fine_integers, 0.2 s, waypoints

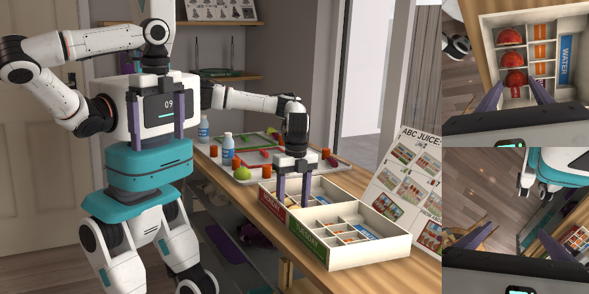R 316 -197 1098, 0 0 -100, 0 100 0, 128. L 481 182 838, 0 0 -100, 48 88 0, 71. Base. Camera 1111 -876 1394, -63 72 -29, 75 66 0
31588,-19715,109757,3,-31412,-1,12800,48146,18188,83801,-7728,-30443,54,7113,0,0,0

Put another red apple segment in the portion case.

31530,-19747,109771,0,-31413,0,12800,48139,18199,84013,-7663,-30485,-16,5813,-2,-1,-4
